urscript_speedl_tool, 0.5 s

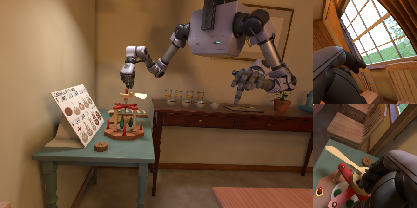R -149 115 1066, 11 98 14, -21 16 -97, 22, tips 15 29 124, 22 66 125, 5 65 125, -11 40 66, -27 37 59. L 281 64 582, -46 79 -40, 39 58 71, 96, tips 15 12 123, 26 -105 124, 5 -106 125, -16 -106 122, -40 -102 103. Base. Camera 406, 2 20 98, 100 -7 0

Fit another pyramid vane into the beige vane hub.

speedl(in_tool([-0.111, -0.166, 0.107, 0.31, -0.09, -0.19]), a=5) # right
rq_move(196) # right
set_thumb([0.000, 0.000, 0.000]) # right
set_index([0.000, 0.000, 0.000]) # right
set_middle([0.000, 0.000, 0.000]) # right
set_ring([0.000, 0.000, 0.000]) # right
set_little([0.000, 0.000, 0.000]) # right
speedl(in_tool([0.000, 0.000, 0.000, 0.00, 0.00, 0.00]), a=5) # left
rq_move(0) # left
set_thumb([0.000, 0.000, 0.000]) # left
set_index([0.000, 0.000, 0.000]) # left
set_middle([0.000, 0.000, 0.000]) # left
set_ring([0.000, 0.000, 0.000]) # left
set_little([0.000, 0.000, 0.000]) # left
set_base([0.000, 0.000, 0.000])
